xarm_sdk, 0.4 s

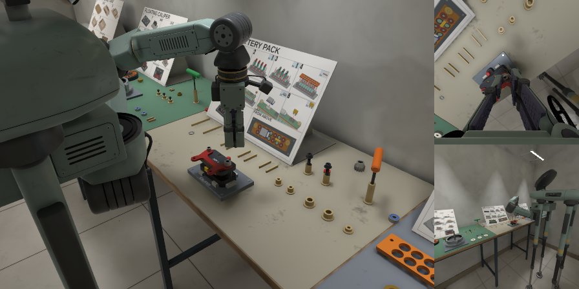R 525 22 152, 0 0 -100, -64 -77 0, 16. Base. Camera 86 -554 572, 48 71 -52, 81 -58 -5
arm.set_servo_cartesian([524.7, 22.5, 151.8, 179.9, -0.1, -40.0])
arm.set_gripper_position(116)
base.move(0.0, 0.0, 0.0)

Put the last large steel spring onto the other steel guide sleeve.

arm.set_servo_cartesian([516.7, 112.4, 139.9, 180.1, 0.3, -40.0])
arm.set_gripper_position(74)
base.move(0.1, 0.1, 0.0)
